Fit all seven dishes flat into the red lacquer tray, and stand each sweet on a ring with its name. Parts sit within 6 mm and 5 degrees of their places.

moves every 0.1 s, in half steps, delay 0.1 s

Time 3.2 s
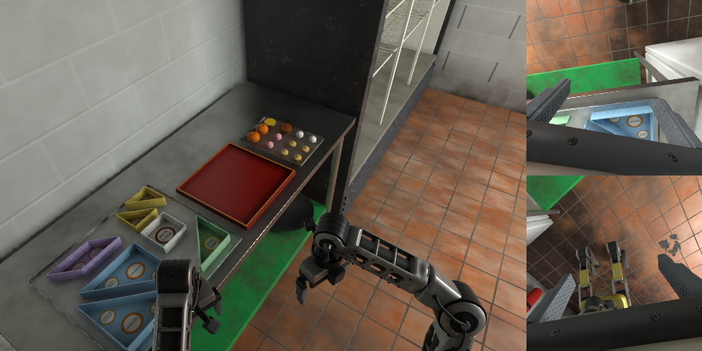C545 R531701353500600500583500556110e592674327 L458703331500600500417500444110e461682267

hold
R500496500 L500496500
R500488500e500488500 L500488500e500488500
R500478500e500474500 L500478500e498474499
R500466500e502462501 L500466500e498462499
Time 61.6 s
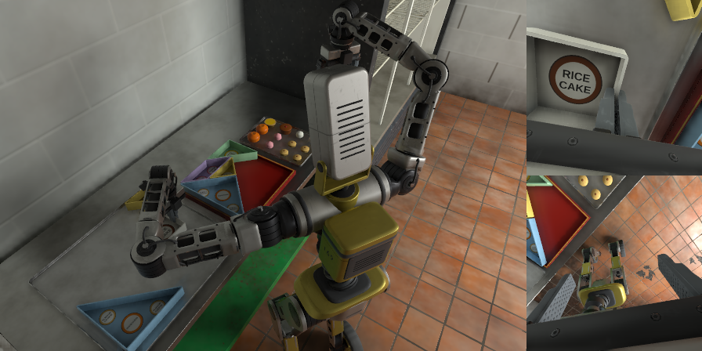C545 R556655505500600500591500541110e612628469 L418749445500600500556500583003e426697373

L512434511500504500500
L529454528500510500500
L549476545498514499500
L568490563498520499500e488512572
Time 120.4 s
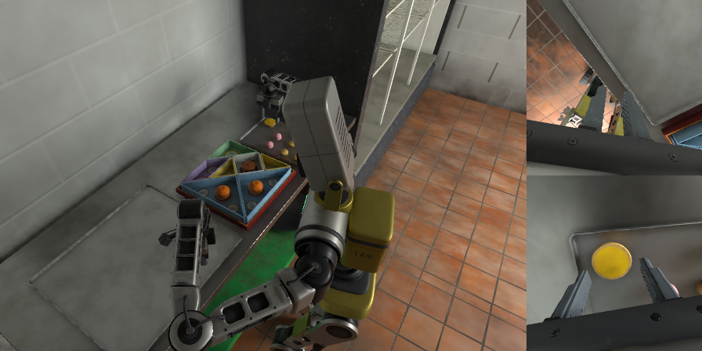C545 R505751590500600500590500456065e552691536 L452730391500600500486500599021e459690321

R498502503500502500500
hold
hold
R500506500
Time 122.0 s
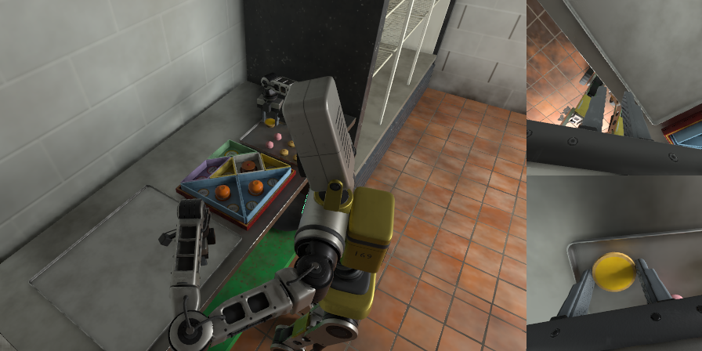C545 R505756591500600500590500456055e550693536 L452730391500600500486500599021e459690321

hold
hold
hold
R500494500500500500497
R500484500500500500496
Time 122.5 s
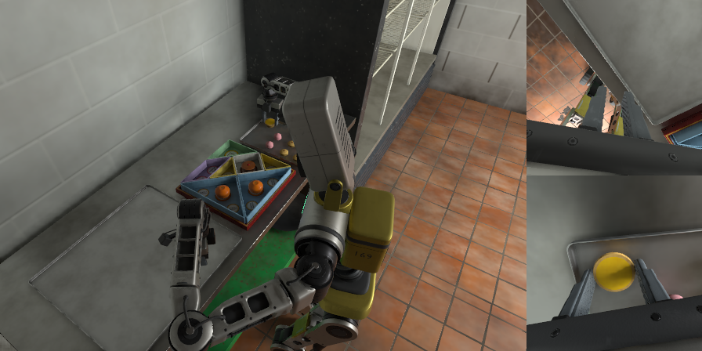C545 R505756591500600500590500456052e550692536 L452730391500600500486500599021e459690321

R498462499
R497442498
R491430489500496500500
R482434477500492500497
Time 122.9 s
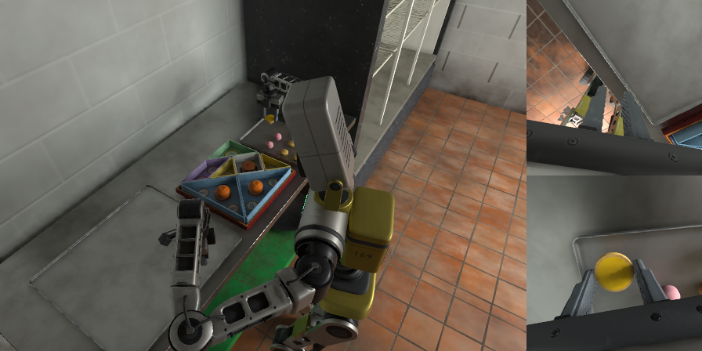C545 R505748591500600500590500456049e551690536 L452730391500600500486500599021e459690321

R465452456500484500496
R449474434500476500500
R436490420500472500500
R431496411500470500500
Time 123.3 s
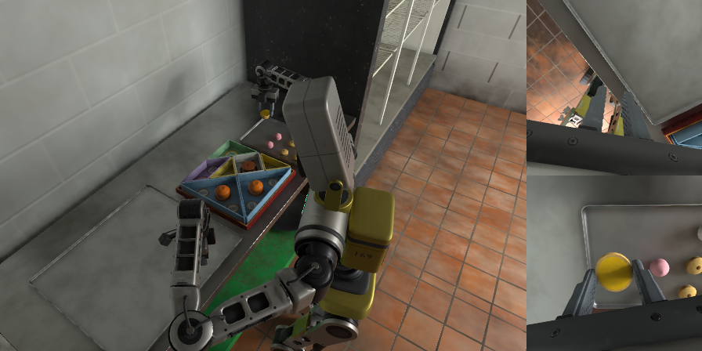C545 R498738582500600500594500466046e553687535 L452730391500600500486500599021e459690321

R428500407500468500500e482490497
R428500407500468500500e471486496
R429500410498470499500e463488493
R429500410497470500500e457488491
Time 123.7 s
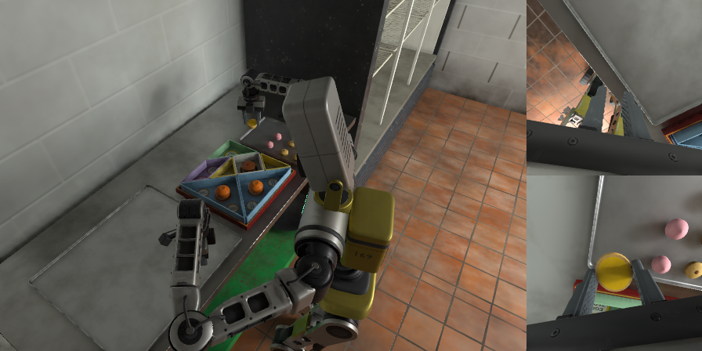C545 R481738560500600501600500491046e547685535 L452730391500600500486500599021e459690321

R431500411499468502500
R434500416500470500500
R447506430500476500500
R460516449500484500500
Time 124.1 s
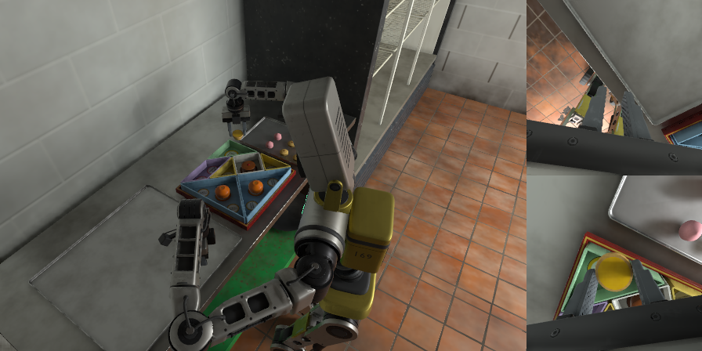C545 R466738542500600500599500513046e537683532 L452730391500600500486500599021e459690321

R478524472499490502500
R491532489
R498536499
R500538500
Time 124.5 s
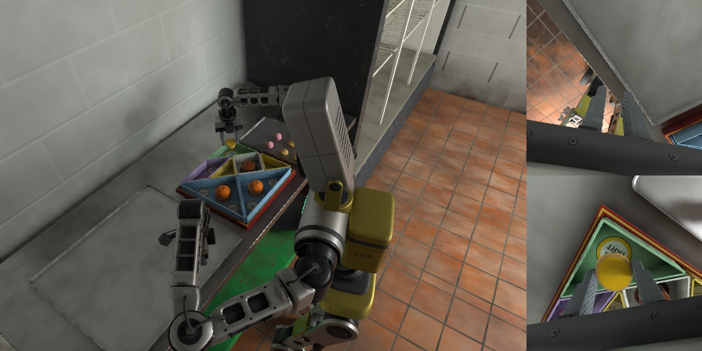C545 R462742537500600500598500519046e534684531 L452730391500600500486500599021e459690321

R500536500
R500534500
R500528500
R500522500
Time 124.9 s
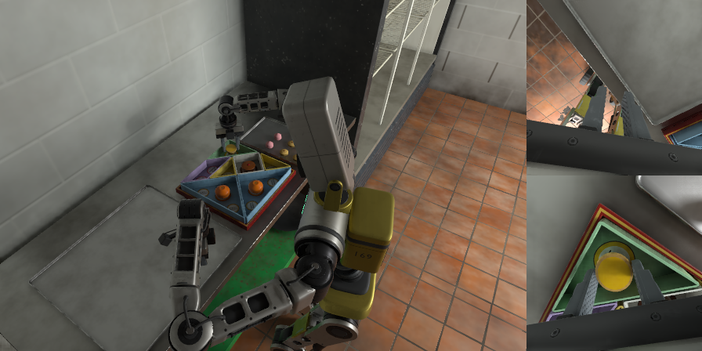C545 R462751537500600500598500519046e534688532 L452730391500600500486500599021e459690321

R500514500
R500508500
hold
hold
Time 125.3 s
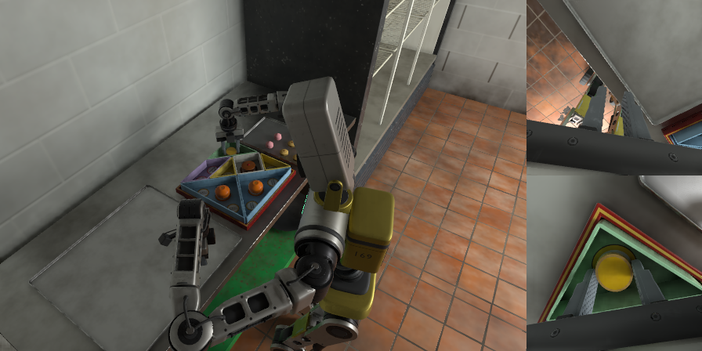C545 R462754537500600500598500519046e534688532 L452730391500600500486500599021e459690321

hold
R500500500500500500514
hold
hold
hold
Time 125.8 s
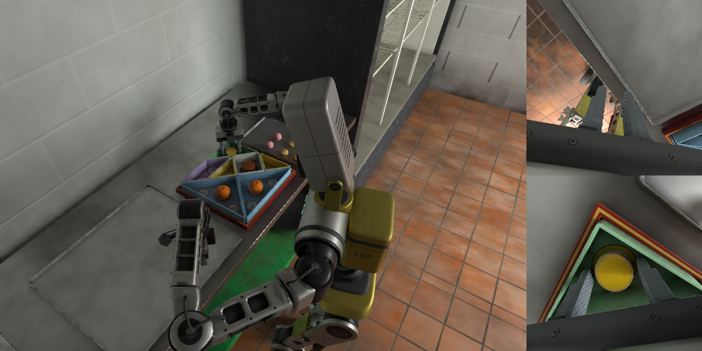C545 R462754537500600500598500519060e534688532 L452730391500600500486500599021e459690321

R500498500
R500492500
R500476500
R500458500
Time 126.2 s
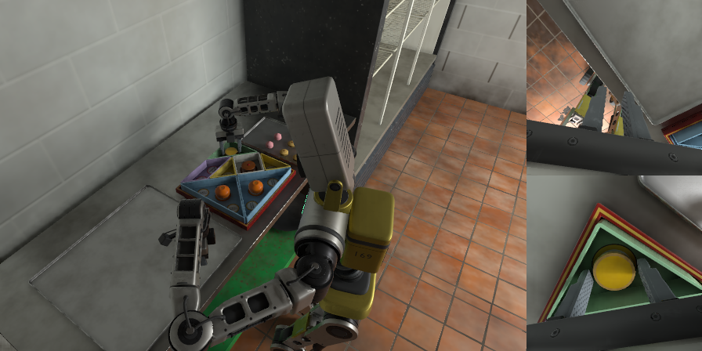C545 R462752537500600500598500519060e534688532 L452730391500600500486500599021e459690321

R506446502e507476500
R515446506
R535460513500500500497
R563482522500500500496
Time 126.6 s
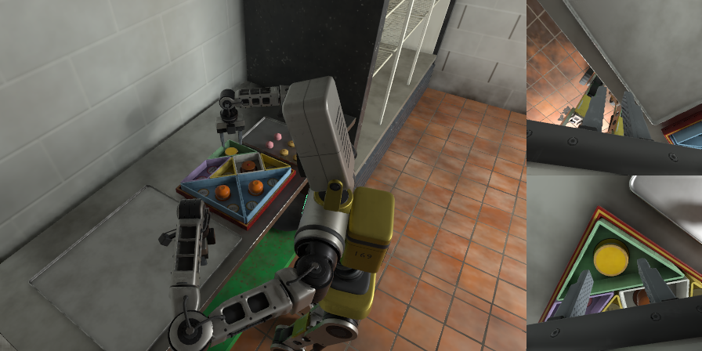C545 R465742538499600500598501519058e536684532 L452730391500600500486500599021e459690321

R585502529
R600516535498500499497
R604522537
R604526537501500498497
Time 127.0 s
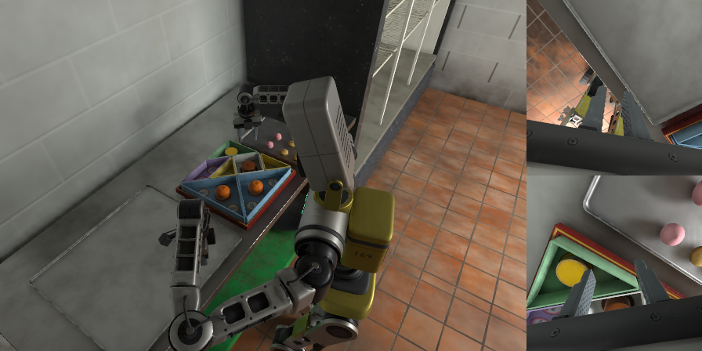C545 R483743544499600500598501519053e553687535 L452730391500600500486500599021e459690321

R593526532
R576522525498500499497
R550516516498500499500
R526510509500500500497
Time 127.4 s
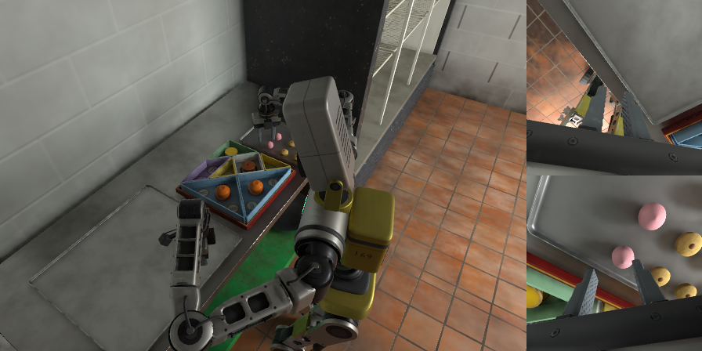C545 R501748550500600500598500519047e571693535 L452730391500600500486500599021e459690321

hold
hold
R500500500
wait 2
R499510502
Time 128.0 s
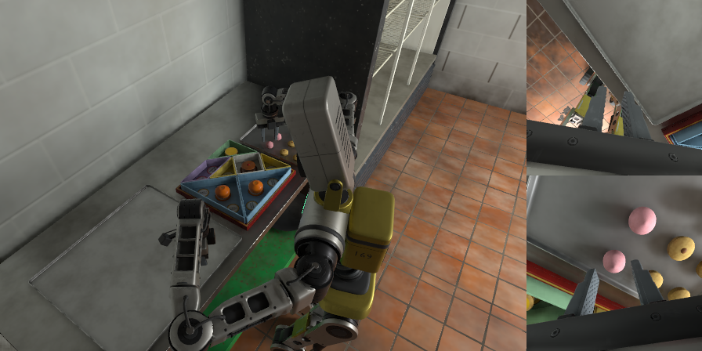C545 R503749551500600500598500519044e574694534 L452730391500600500486500599021e459690321

R499520502
R500524500
R500526500
R500526500
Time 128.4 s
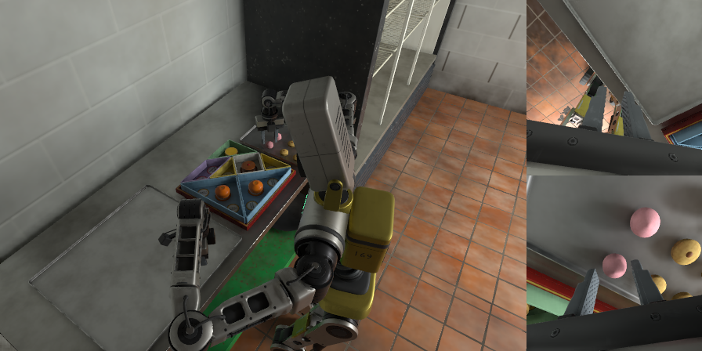C545 R503753551500600500598500519044e574695534 L452730391500600500486500599021e459690321

R500524500500500500497
R500518500500500500496
R500512500
R500504500500500500497
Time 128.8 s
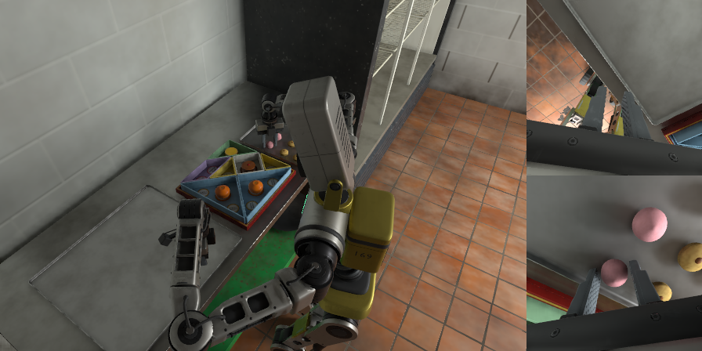C545 R503757551500600500598500519040e573695534 L452730391500600500486500599021e459690321

hold
R500500500500500500497
hold
R500500500500500500497
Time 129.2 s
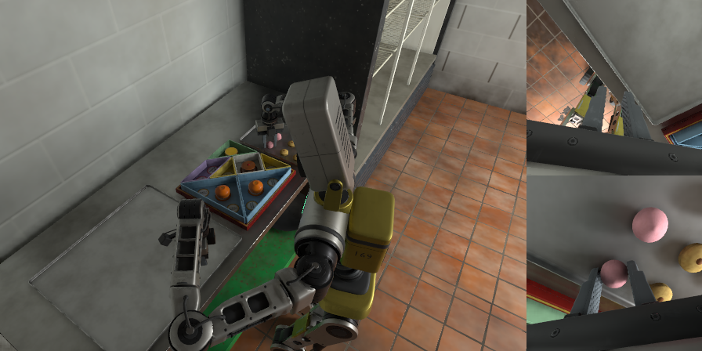C545 R503757551500600500598500519034e573695534 L452730391500600500486500599021e459690321

hold
hold
R500494500
R500486500
R500464500500500500497
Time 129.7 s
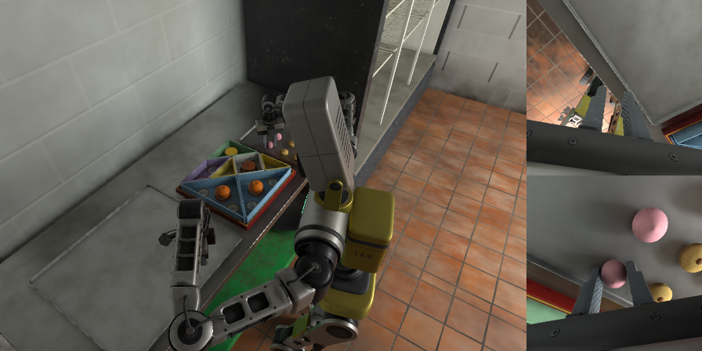C545 R503757551500600500598500519032e573695534 L452730391500600500486500599021e459690321

R498446499500500500496
R492434494500500500509
R482434484500500500497
R460448469501498498500
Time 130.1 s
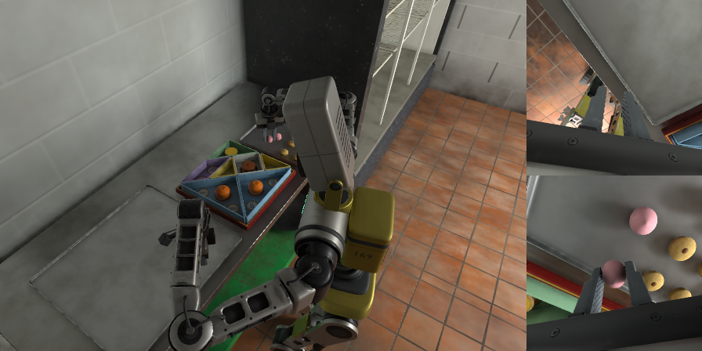C545 R502745550499600500598501519029e572694534 L452730391500600500486500599021e459690321

R439470454501496498500
R423488443500496500496e430468505
R416496435498496499509
R413496433499496502497
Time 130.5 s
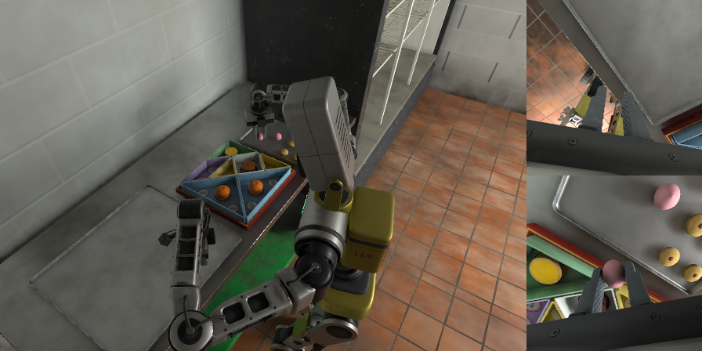C545 R491740542500600500598500522027e563690536 L452730391500600500486500599021e459690321

R412502430499494502509
R411502432500494500500
R411500432500494500500
R413500433
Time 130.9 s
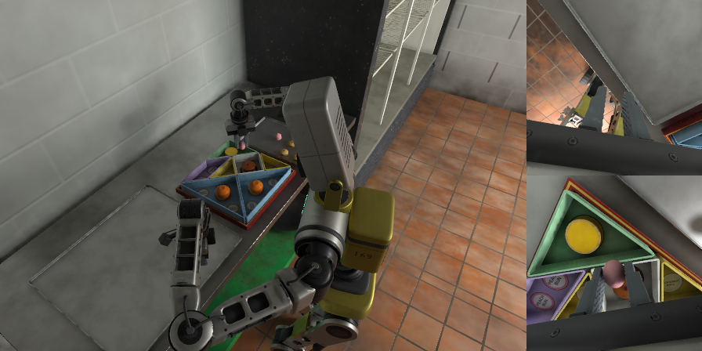C545 R470739525501600500597499526027e539683533 L452730391500600500486500599021e459690321

R413500433499496502500e410484465
R410500433499494502500e408484457
R412498435
R416500435502496501500
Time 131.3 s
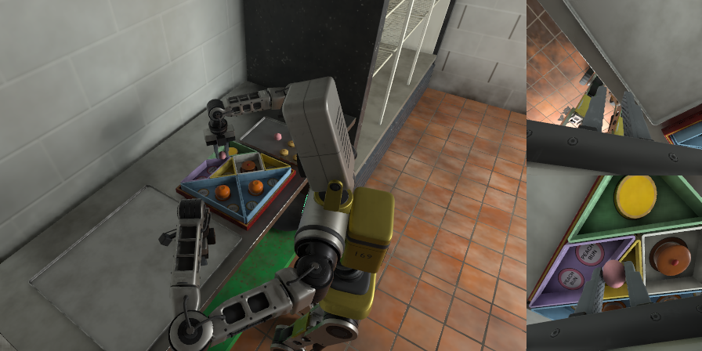C545 R453739513501600500596500529027e524681526 L452730391500600500486500599021e459690321

R424502441502496501500
R441508455500496503500
R460518469
R480528486500498500500
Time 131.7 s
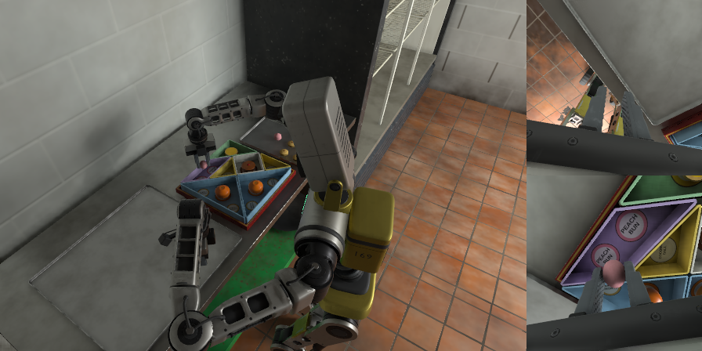C545 R436741500500600500595500531027e506682514 L452730391500600500486500599021e459690321

R493534495
R497536500
R500536500
R500536500
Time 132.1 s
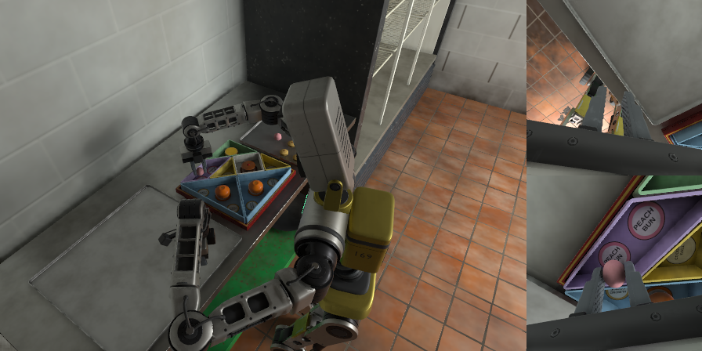C545 R435748499500600500595500532027e505686513 L452730391500600500486500599021e459690321

R500532500
R500526500
R500520500
R502514501
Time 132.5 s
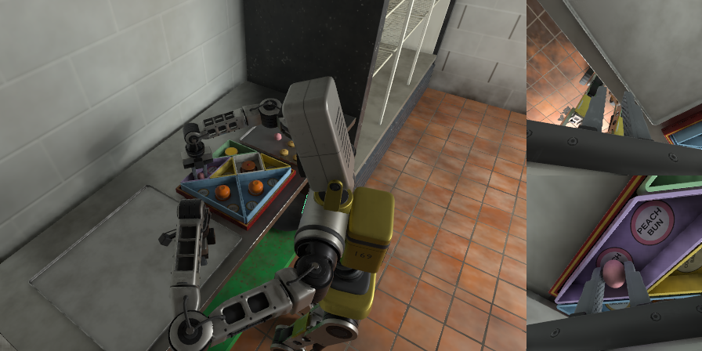C545 R435754499500600500595500532027e504688513 L452730391500600500486500599021e459690321

R500506500
R500502500
hold
hold
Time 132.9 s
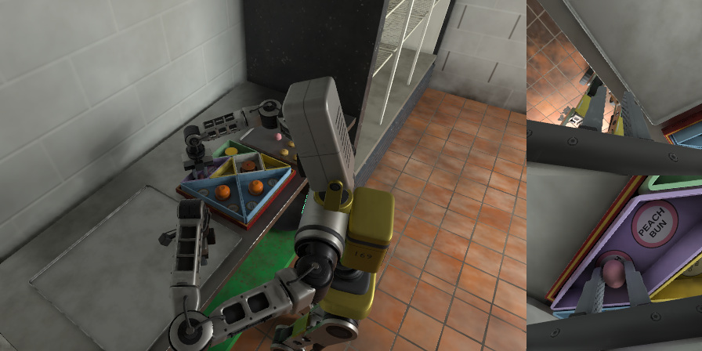C545 R435755499500600500595500532027e504689513 L452730391500600500486500599021e459690321

R500500500500500500511
hold
hold
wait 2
R500494500
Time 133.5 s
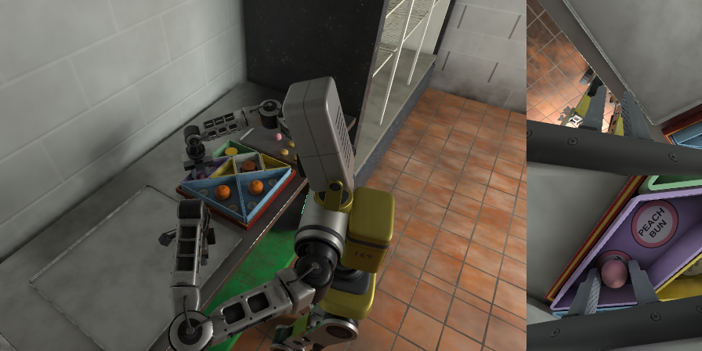C545 R435755499500600500595500532038e504689513 L452730391500600500486500599021e459690321

R500486500
R500470500
R500454500
R503442502
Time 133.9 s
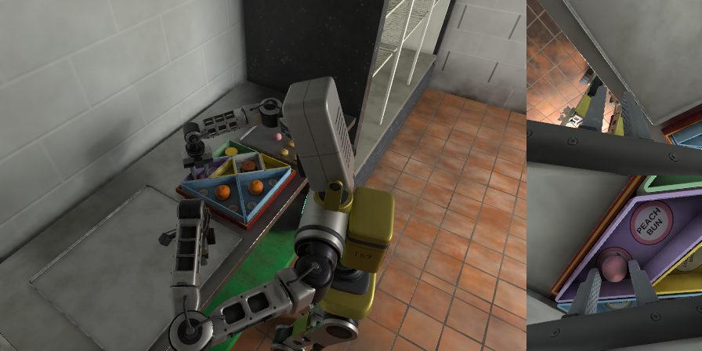C545 R435749499500600500595500532038e505686513 L452730391500600500486500599021e459690321

R510442507500502500506
R525458520
R542476535500504500500
R559490552500506500500e559486545
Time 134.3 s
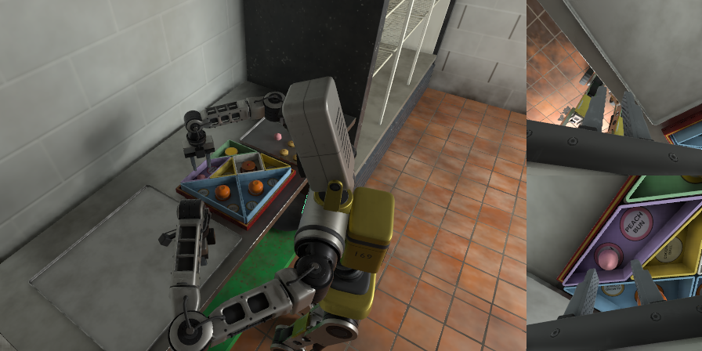C545 R438741501500600500595500531044e508682515 L452730391500600500486500599021e459690321

R572496561500506500500
R578498566498508499500
R581500570498508499500
R581502570500508500500
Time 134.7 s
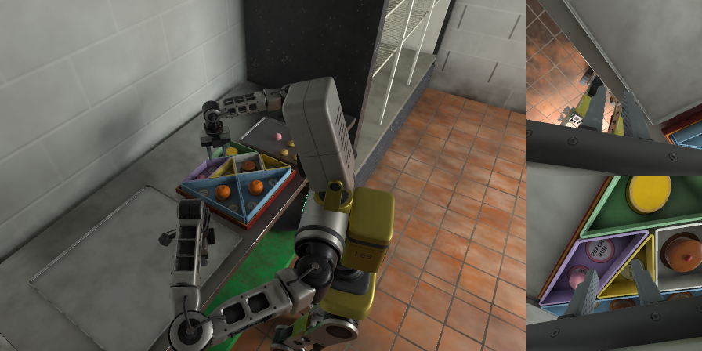C545 R456740516500600500597500525044e527682528 L452730391500600500486500599021e459690321

R581502570500508500500
R582500568501508498500
R582500568501508498500
R581500570500508500500
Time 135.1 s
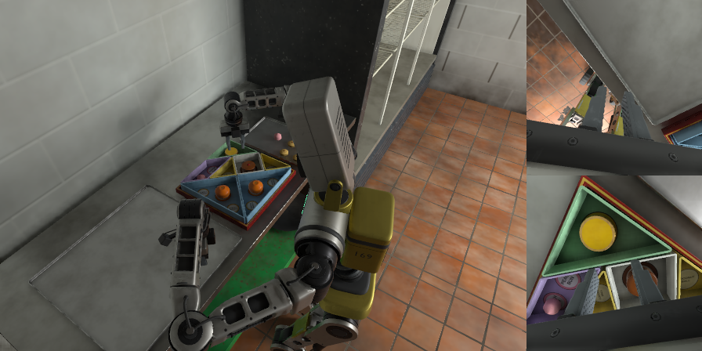C545 R471740529500600500598500520044e541684533 L452730391500600500486500599021e459690321

R581502570498508499500
R582506568500508497500
R581510570501508498500
R581516570500508500500
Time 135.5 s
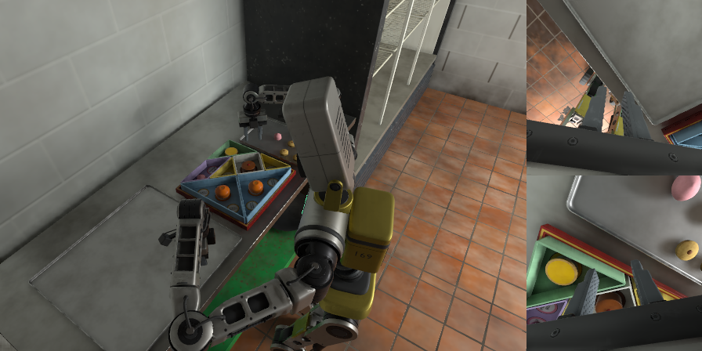C545 R490741546500600500599500514044e562690536 L452730391500600500486500599021e459690321

R581522570500508500500
R578526566501506498500
R572526561501506498500
R558522549500506500500
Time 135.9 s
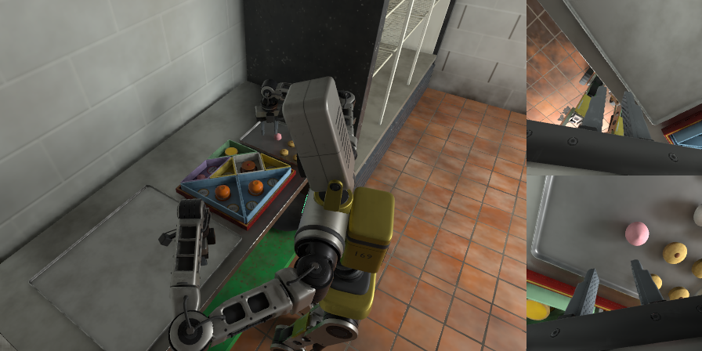C545 R507746560500600500600500509044e574695534 L452730391500600500486500599021e459690321

R542516535500504500500
R522510521
R509506509
hold
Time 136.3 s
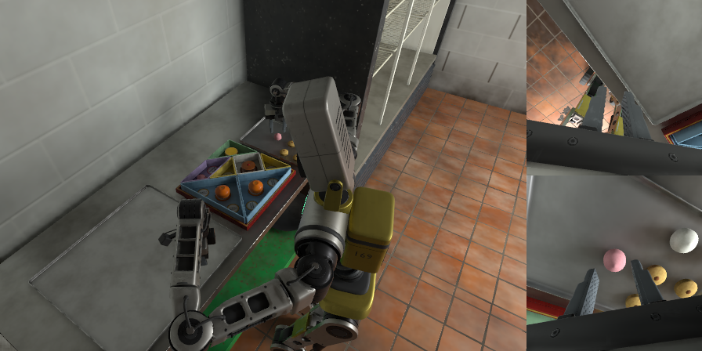C545 R513748565500600500600500507044e578696533 L452730391500600500486500599021e459690321

hold
hold
R500510500
R499518502
R500524500500502500500
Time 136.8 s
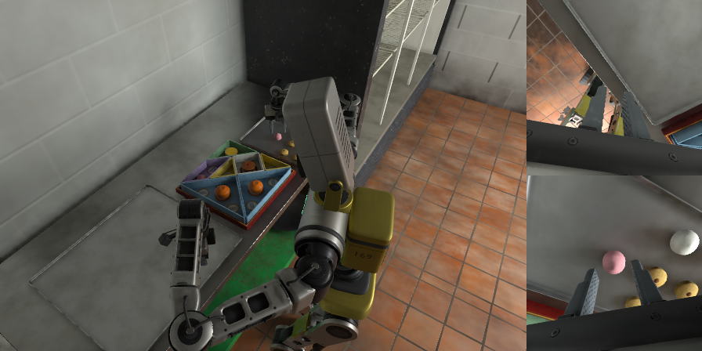C545 R513751565500600500600500507044e578696533 L452730391500600500486500599021e459690321

R500526500
R500526500
R500524500500500500497
R500518500500500500496
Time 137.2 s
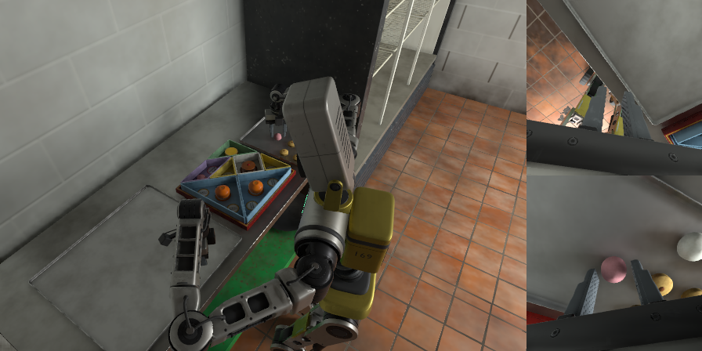C545 R513755565500600500600500506044e577696533 L452730391500600500486500599021e459690321

R500512500
R500506500500500500497
hold
R500500500500500500497
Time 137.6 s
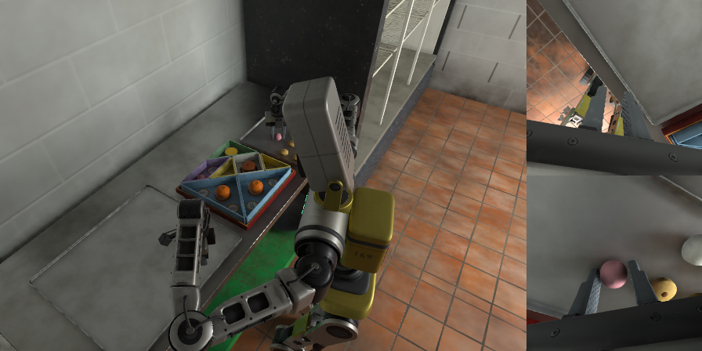C545 R513758565500600500600500506037e577696533 L452730391500600500486500599021e459690321

hold
R500500500500500500497
hold
R498498499
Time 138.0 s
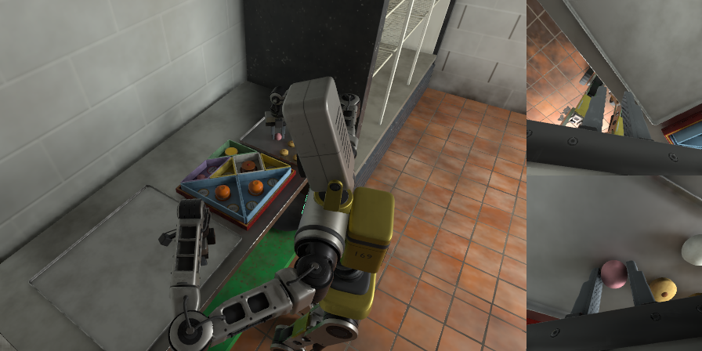C545 R513758565500600500600500506032e577696533 L452730391500600500486500599021e459690321

R500494500
R500486500500500500497
R500466500500500500496
R498446499
R492434494500498500500
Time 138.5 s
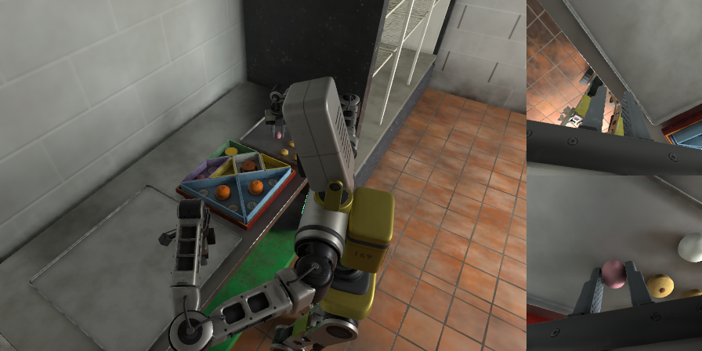C545 R513752565500600500600500506029e577696533 L452730391500600500486500599021e459690321

R480434486
R459450471500496500500
R441470455500494500500
R426486442500492500500e450476508 Le502500501
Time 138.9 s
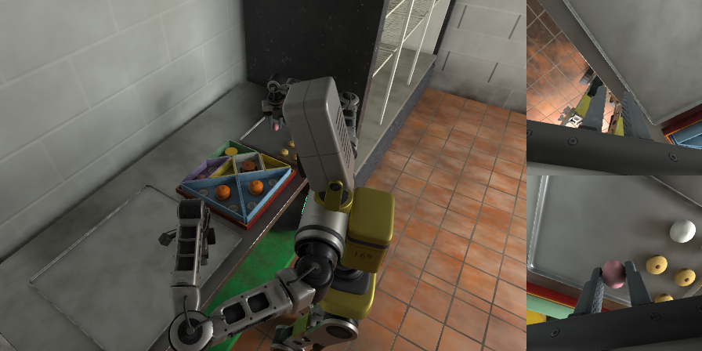C545 R508741562500600500600500508029e575694534 L452730391500600500486500599021e459690321

R416496435500490500500e438474508
R412498435500490500500e432474506
R413502433500490500500e426472501
R411500432500490500500e424474497
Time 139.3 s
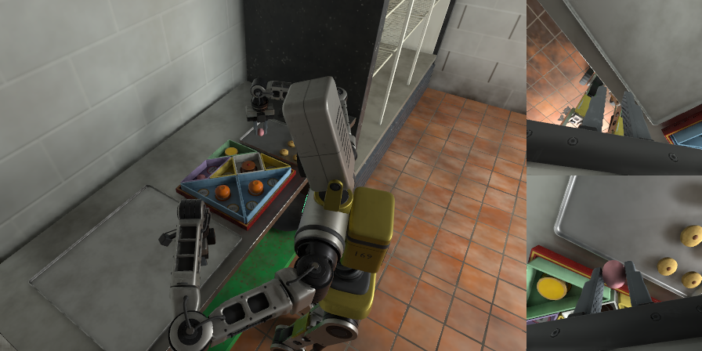C545 R491739549500600500599500514029e562690536 L452730391500600500486500599021e459690321

R413498433499490502500e421480493
R413500433499490502500e418482488
R412500435499490502500e415480481
R413500433500490500500
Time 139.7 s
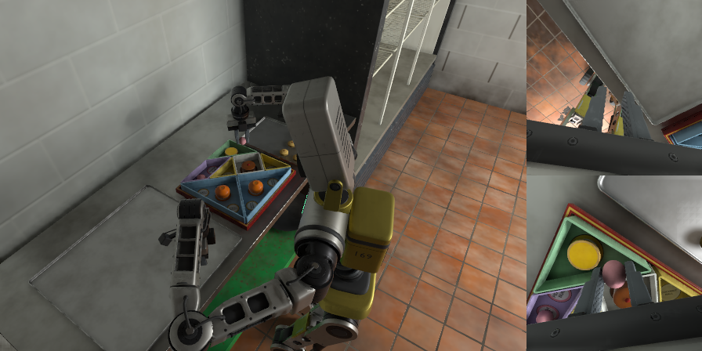C545 R473739535500600500598500522029e545684534 L452730391500600500486500599021e459690321

R413500433500490500500
R416500438500492500500
R423502443499492502500
R443510457500494503500
